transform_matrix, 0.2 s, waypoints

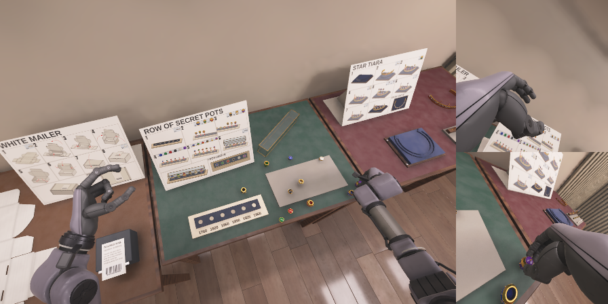R 367 -664 38, 0 0 -100, 50 -86 0, 13, tips 15 32 124, 22 62 125, 5 58 125, -12 43 56, -28 40 51. L 482 169 407, 43 -90 -13, -88 -38 -28, 48, tips 15 -15 124, 23 -78 125, 5 -78 125, -11 -40 66, -27 -38 59. Base. Head -17 60. Camera 223 -20 877, 47 -15 -87, -30 -96 0
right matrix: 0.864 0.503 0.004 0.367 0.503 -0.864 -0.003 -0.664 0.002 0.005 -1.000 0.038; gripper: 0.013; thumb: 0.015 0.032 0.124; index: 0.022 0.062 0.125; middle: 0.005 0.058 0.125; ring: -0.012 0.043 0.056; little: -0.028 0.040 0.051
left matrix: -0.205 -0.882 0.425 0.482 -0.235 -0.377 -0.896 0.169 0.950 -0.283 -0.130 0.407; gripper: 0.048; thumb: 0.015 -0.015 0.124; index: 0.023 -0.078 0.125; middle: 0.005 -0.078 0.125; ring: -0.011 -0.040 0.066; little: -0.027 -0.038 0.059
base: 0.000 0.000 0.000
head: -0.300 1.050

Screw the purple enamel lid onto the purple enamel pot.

right matrix: 0.864 0.503 0.006 0.367 0.503 -0.864 0.005 -0.664 0.008 -0.001 -1.000 0.035; gripper: 0.000; thumb: 0.015 0.036 0.123; index: 0.022 0.057 0.124; middle: 0.005 0.058 0.126; ring: -0.012 0.042 0.058; little: -0.027 0.040 0.051
left matrix: -0.200 -0.884 0.422 0.482 -0.237 -0.375 -0.896 0.169 0.951 -0.279 -0.134 0.408; gripper: 0.049; index: 0.024 -0.077 0.126; little: -0.027 -0.038 0.060
head: -0.293 1.051
